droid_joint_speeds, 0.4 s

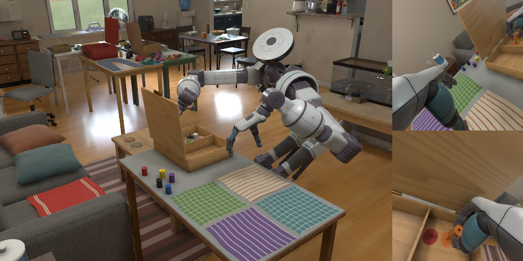R joints 126 18 -87 92 54 -81 73, 839 115 92, 0 0 -100, 100 5 0, 21, tips 21 36 153, 30 79 154, 5 76 154. L joints 30 72 40 114 76 -91 12, 583 594 219, 0 0 -100, -100 0 0, 119, tips 21 13 152, 30 -130 154, 6 -130 154. Torso joints 263. Base. Camera 1130 1917 915, -22 -89 -40, -97 25 -3

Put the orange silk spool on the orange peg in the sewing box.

[-0.01, 0.00, -0.01, 0.01, -0.01, 0.00, 0.02, 0.95, 0.002, 0.002, 0.000, 0.000, 0.000, 0.000, 0.000, 0.000, 0.000, 0.00, 0.00, 0.00, 0.00, 0.00, 0.00, 0.00, 0.00, 0.000, 0.000, 0.000, 0.000, 0.000, 0.000, 0.000, 0.000, 0.000, 0.000, 0.000, 0.000, 0.000]
